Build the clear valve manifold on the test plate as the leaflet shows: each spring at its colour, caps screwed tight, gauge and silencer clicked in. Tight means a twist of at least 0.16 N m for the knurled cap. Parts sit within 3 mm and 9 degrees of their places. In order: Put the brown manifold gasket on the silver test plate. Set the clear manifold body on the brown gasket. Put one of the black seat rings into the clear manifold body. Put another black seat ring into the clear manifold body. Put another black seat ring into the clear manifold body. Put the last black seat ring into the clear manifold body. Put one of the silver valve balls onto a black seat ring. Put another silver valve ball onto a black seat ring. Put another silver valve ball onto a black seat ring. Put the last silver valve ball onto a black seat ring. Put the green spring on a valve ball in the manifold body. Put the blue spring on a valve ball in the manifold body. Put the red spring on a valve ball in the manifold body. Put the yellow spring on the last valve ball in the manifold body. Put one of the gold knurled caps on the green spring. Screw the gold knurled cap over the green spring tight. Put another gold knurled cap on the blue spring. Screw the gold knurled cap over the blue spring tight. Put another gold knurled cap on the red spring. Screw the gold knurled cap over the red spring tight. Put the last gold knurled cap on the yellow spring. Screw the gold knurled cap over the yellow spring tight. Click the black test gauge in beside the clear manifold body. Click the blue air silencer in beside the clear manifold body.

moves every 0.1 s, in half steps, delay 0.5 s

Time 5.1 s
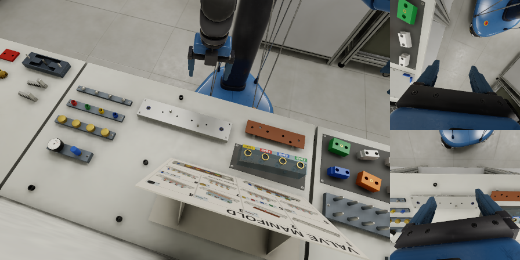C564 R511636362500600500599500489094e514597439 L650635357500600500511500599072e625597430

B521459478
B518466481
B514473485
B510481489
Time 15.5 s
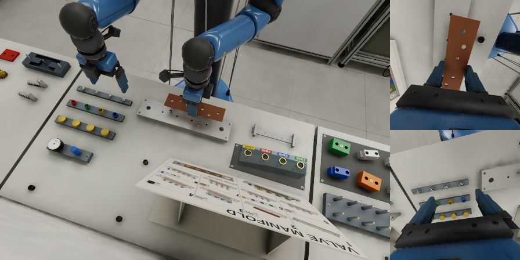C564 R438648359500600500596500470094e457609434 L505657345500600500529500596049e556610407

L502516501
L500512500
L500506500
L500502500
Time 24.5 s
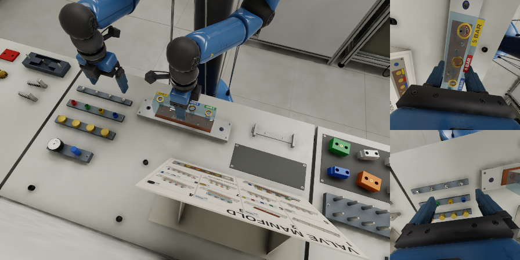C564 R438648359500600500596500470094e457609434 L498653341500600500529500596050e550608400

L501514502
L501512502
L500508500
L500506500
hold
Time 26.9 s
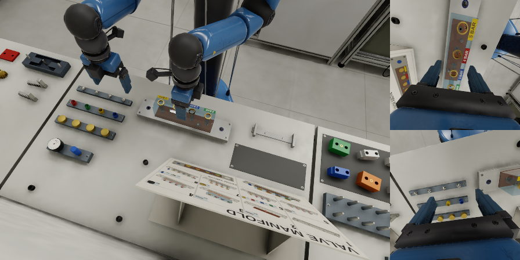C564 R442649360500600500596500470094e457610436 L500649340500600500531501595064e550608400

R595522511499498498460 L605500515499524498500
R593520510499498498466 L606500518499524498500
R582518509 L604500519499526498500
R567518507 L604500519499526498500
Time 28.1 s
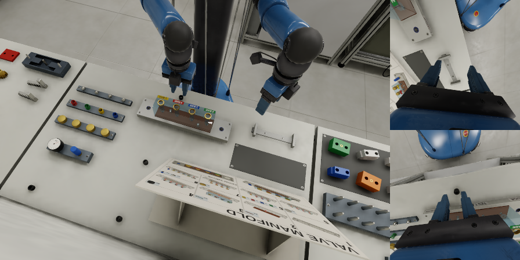C564 R494662365499600500596501471031e463610438 L565646344499600500574501567064e562610420

L595500517499522498500
L584498515501518498500
L567498513501514498500
L551500510499512498500
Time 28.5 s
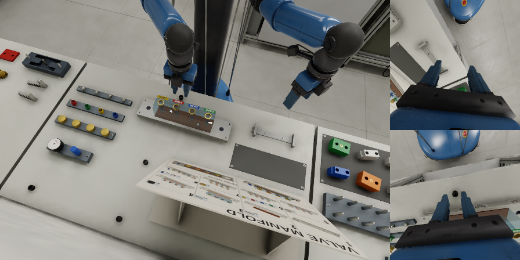C564 R494664365500600500596500471031e463610439 L588646348499600500586501552064e560610419

L533500505499508498500
L518498503501504498500
L507500502
L502500499
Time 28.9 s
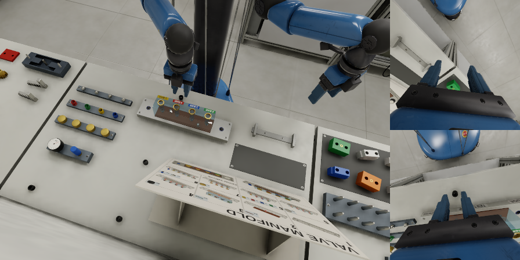C564 R494664365500600500596500471031e463610439 L608645352499600500593501537064e563610413

L500500500500500500500
L500500500
R500502500
R499510498
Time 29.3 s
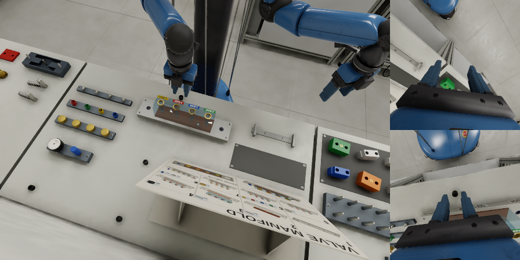C564 R494664365500600500596500471031e463610439 L616645354500600500595500531064e565610411

R499520498
R499526498
R499524498
R500516500
R500510500
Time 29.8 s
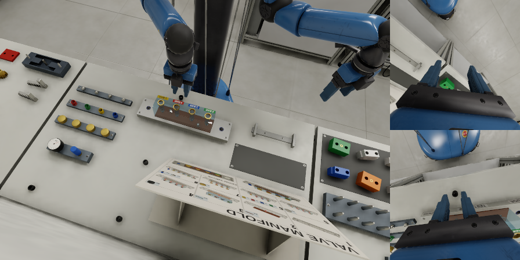C564 R494664365500600500596500471031e463610439 L616646354500600500595500531064e566610411

hold
hold
R500498500499500498470
hold
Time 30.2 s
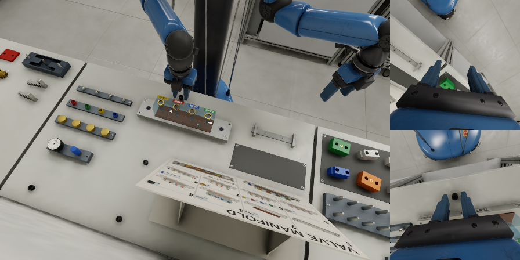C564 R494669365500600500596500471031e463610438 L616646354500600500595500531064e566610411

hold
hold
hold
hold
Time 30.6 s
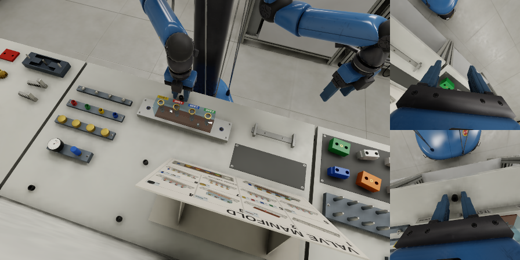C564 R494670365500600500596500471031e463610438 L616645354500600500595500531064e566610411

hold
hold
R500482500
R501462498
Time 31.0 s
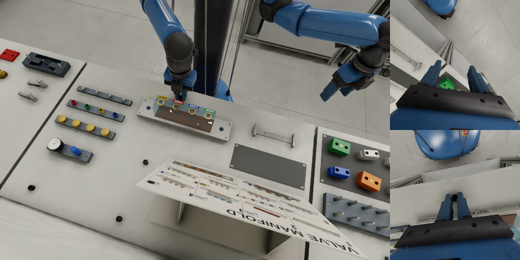C564 R494670365500600500596500471016e463610438 L616645354500600500595500531064e566610411

R507440489498500501500
R516426478497500503500
R532430461493500504500
R547444440490500503500
R555458427489500503500
R558466422487500504500
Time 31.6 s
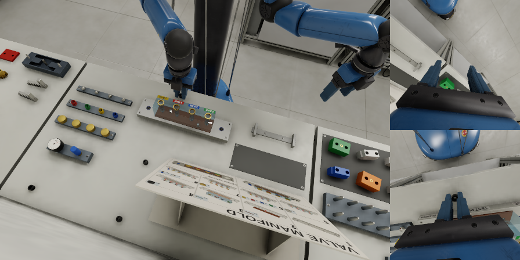C564 R494666365501600500596499471015e463610438 L616646354500600500595500531064e566610411

R555474427487500504500
R548480438486500502500
R538492453490500501500
R526502467492500502500
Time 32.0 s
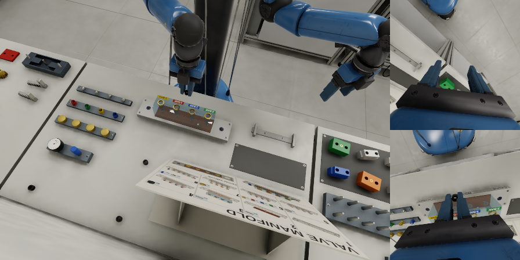C564 R501652356498600495596500471015e467608430 L616645354500600500595500531064e566610411

R513510481
R505512494
hold
R500502500
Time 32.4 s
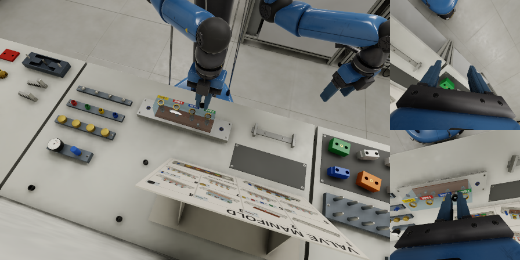C564 R513646340495599485596500471015e476604417 L616646353500600500595500531064e566610411

hold
hold
R498506501
R499512502
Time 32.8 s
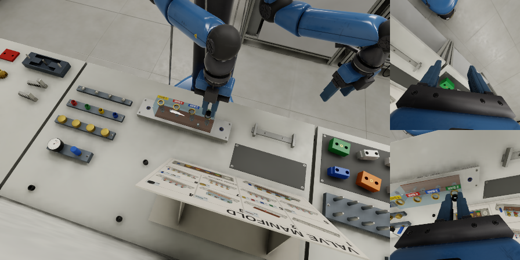C564 R517647336494598482596500471015e479602414 L616646354500600500595500531064e566610411

R499512502
R501508502501500498500
R501506502510500497500
R501502502519500494500
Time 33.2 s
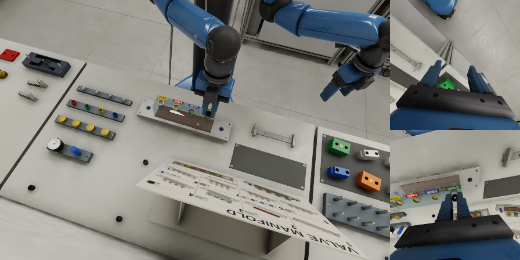C564 R517648335494598482596500471015e479602414 L616646354500600500595500531064e566610411

R500500500525500493500
R499502498523500493500
R499500498513500496500
hold
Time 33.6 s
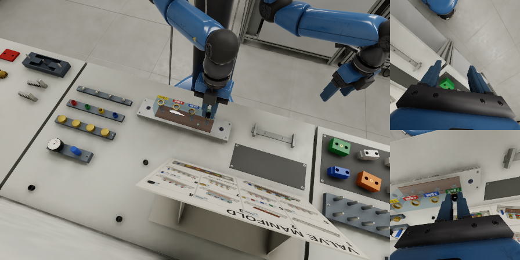C564 R516650336495598483596500471015e479602414 L616645354500600500595500531064e566610411

hold
hold
hold
R500500500500500500510
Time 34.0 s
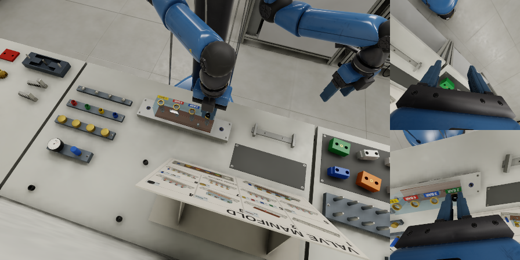C564 R516651335500600500596500471015e480599407 L616646353500600500595500531064e566610411

R500500500500500500509
hold
hold
hold
hold
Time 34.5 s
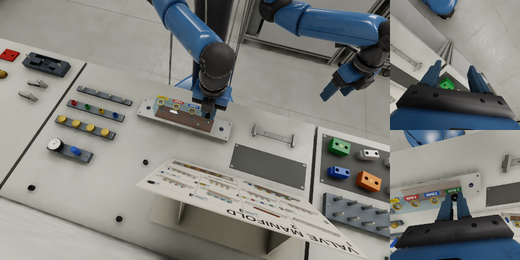C564 R516650336500600500596500471015e480598406 L616645354500600500595500531064e566610411

hold
hold
R495488497
R485480492498500501500
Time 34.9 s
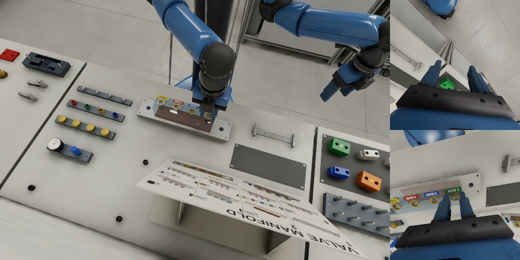C564 R516651336500600500596500471024e480598406 L616646354500600500595500531064e566610411

R465486475492500502500
R444500460489500503506
R426512449487500504500
R416520442485500505500
R411522439485500505500
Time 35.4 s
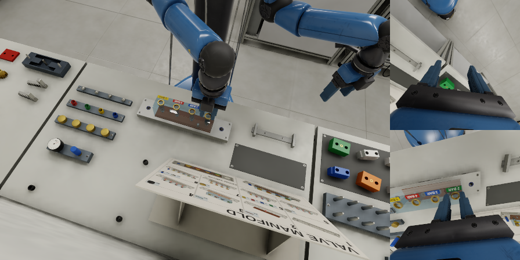C564 R516649335500600500596500471024e480598406 L616646354500600500595500531064e566610411

R413520440485500505500
R413520440483500505500
R415522440483500505500
R421522446485500505500
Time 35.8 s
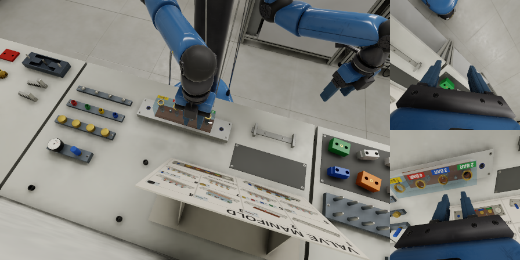C564 R502650326498600491596500471030e476599405 L616646354500600500595500531064e566610411

R432520454487500504500
R450524465489500505500
R468526476493500504500
R486522489496500501500
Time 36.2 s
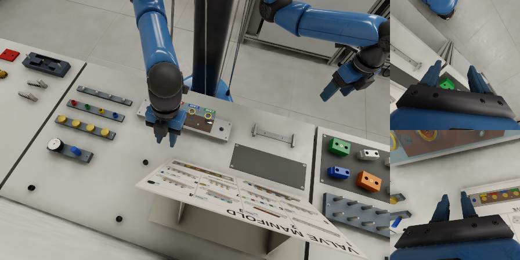C564 R483655312494598480596499471030e470599403 L616646354500600500595500531064e566610411

R497514497
R500508500
hold
hold
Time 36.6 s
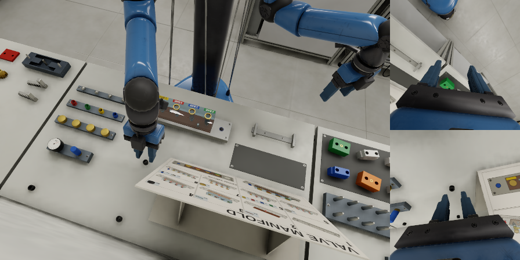C564 R470660303491596472596500471030e465597399 L616645354500600500595500531064e566610411

R499510498
R497520497
R495524497
R498524499
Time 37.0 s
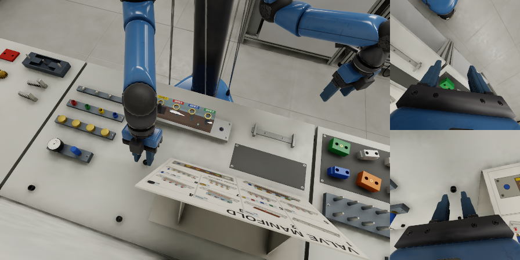C564 R469663302491595471596500471030e465596398 L616646354500600500595500531064e566610411

R500518500
R500510500
hold
hold
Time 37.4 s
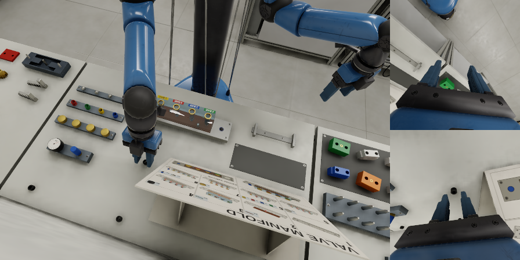C564 R468666302491595471596500471030e465596397 L616645354500600500595500531064e566610411

R500498500500500500470
hold
hold
hold
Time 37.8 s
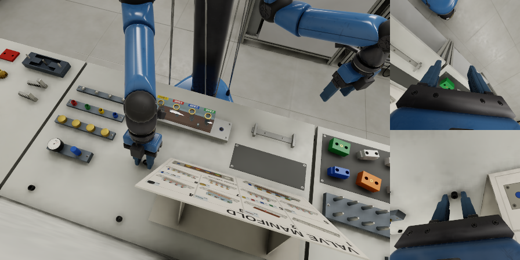C564 R468670302491595471596500471030e465595396 L616646354500600500595500531064e566610411

hold
hold
hold
hold
R503486503
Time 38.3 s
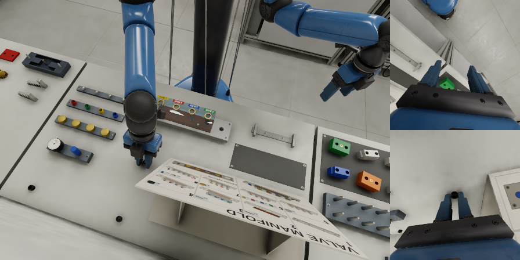C564 R468670302491595471596500471016e465595396 L616646354500600500595500531064e566610411

R510470512
R528462529504500499500
R543458546508500498500
R556458556510500497500
R563460565510500497500
R566460566511500497500
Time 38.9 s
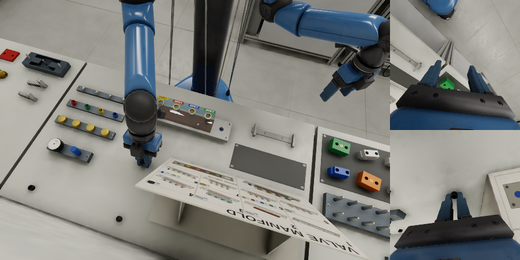C564 R468668302491595470596500471015e465596397 L616646354500600500595500531064e566610411

R566460566511500497500
R564462567511500497500
R561464565510500497500
R557470558510500497500
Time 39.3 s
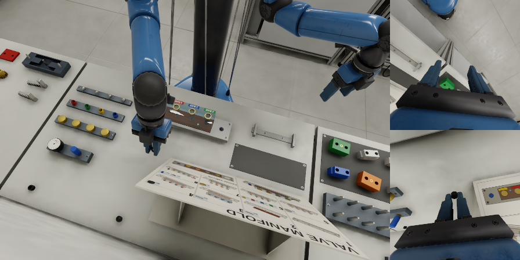C564 R477659311493596474596500471015e467600404 L616645354500600500595500531064e566610411

R548476548510500497500
R538490537508500498500
R526504525
R513510515
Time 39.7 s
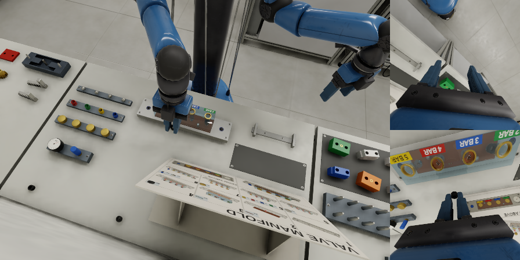C564 R491650325495598481596499471015e470603412 L616646354500600500595500531064e566610411

R506510505502500499500
hold
hold
hold
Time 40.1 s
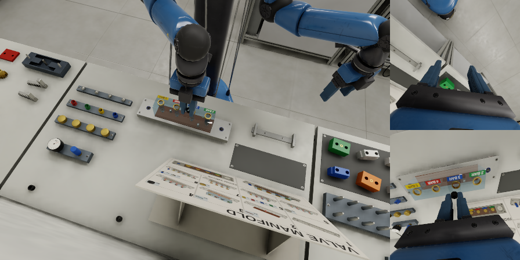C564 R502645336497599487596500471015e473604415 L616645354500600500595500531064e566610411

R498506501
R498514501
R499514498
R499508498498500501500
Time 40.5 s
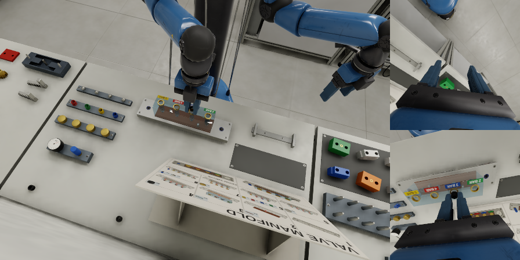C564 R504647338497599489596500471015e473604416 L616645354500600500595500531064e566610411

R499502498489500503500
R500500500479500506500
R500500500475500507500
R501500502477500507500
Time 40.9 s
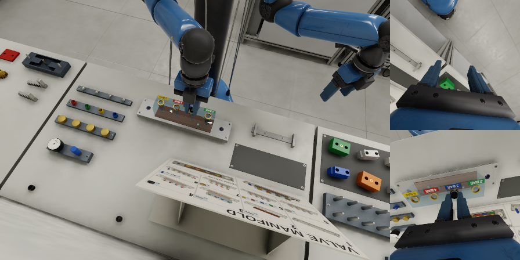C564 R503649338497599489596500471015e473604416 L616646354500600500595500531064e566610411

R501500502487500504500
hold
hold
R500500500500500500510
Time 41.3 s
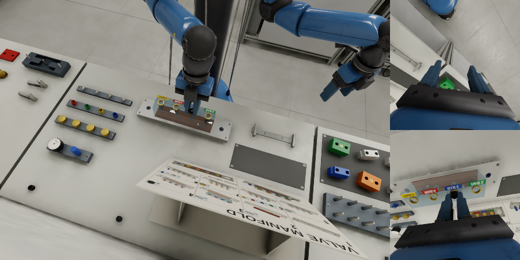C564 R503650337494597478596500471015e472605420 L616646354500600500595500531064e566610411

R500500500500500500509
hold
hold
hold
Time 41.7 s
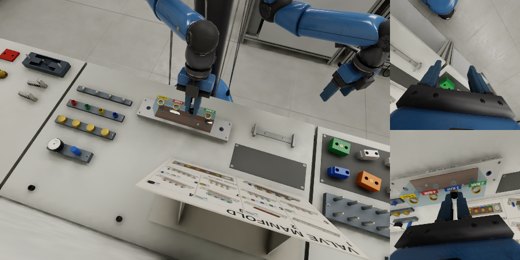C564 R503650338491595470596500471015e471607425 L616645354500600500595500531064e566610411

hold
hold
hold
R494490495
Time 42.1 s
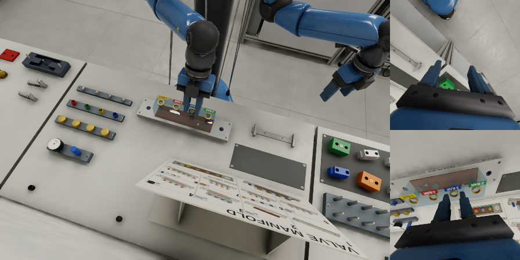C564 R503650338491595470596500471024e471607425 L616645354500600500595500531064e566610411

R488480487498498501500
R472474469496498501500
R454472451494496502500
R439470435492496502500
R430468425490494503506
R426466422489494503500
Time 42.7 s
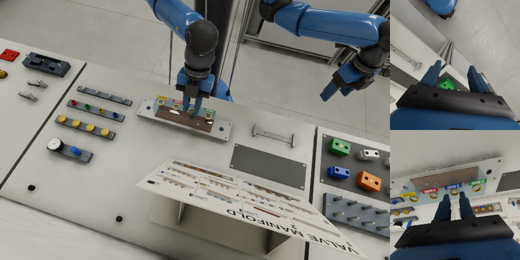C564 R503649337491595470596500471024e471607424 L616646354500600500595500531064e566610411

R428466421489494503500
R434466418489494503500
R437466415490496503500
R443466413490496503500
